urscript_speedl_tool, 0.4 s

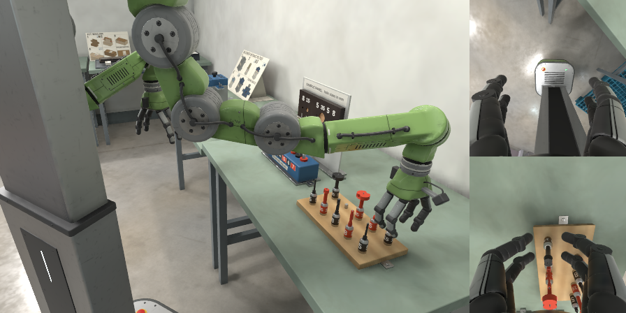R 395 499 636, 0 100 0, -94 -1 -35, 45, tips 18 -31 147, 18 30 147, -18 31 146, -18 -31 146. L -256 420 1022, 0 100 0, 86 0 -51, 126, tips 18 74 147, 18 -74 147, -18 -74 147, -18 74 147. Base. Camera 588, 0 44 90, 100 0 0

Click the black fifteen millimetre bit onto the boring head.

speedl(in_tool([0.000, 0.001, 0.061, 0.00, 0.00, 0.00]), a=5) # right
rq_move(164) # right
set_thumb([0.000, 0.000, 0.000]) # right
set_index([0.000, 0.000, 0.000]) # right
set_middle([0.000, 0.000, 0.000]) # right
set_ring([0.000, 0.000, 0.000]) # right
speedl(in_tool([0.000, 0.000, 0.000, 0.00, 0.00, 0.00]), a=5) # left
rq_move(0) # left
set_thumb([0.000, 0.000, 0.000]) # left
set_index([0.000, 0.000, 0.000]) # left
set_middle([0.000, 0.000, 0.000]) # left
set_ring([0.000, 0.000, 0.000]) # left
set_base([0.000, 0.000, 0.000])
